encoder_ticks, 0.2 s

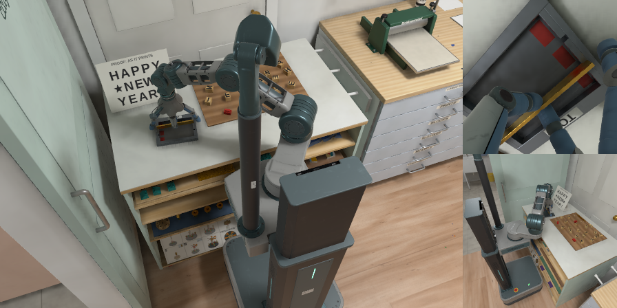R joints 35 -88 52 63 5 64 55, 515 298 31, 4 -1 -100, 99 -12 4, 0, tips 0 -9 156, 97 0 156, 0 9 157, -97 0 155. Torso joints 584. Base. Camera -624 350 1206, 60 -15 -78, -30 -95 -5
2446,1048,2638,2765,2105,2780,2677,0,0,-9,156,97,0,156,0,9,157,-97,0,155,584,0,0,2048

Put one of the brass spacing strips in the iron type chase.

2454,1043,2635,2769,2096,2775,2695,0,0,9,145,97,0,156,0,-19,137,-97,0,155,584,0,0,2048
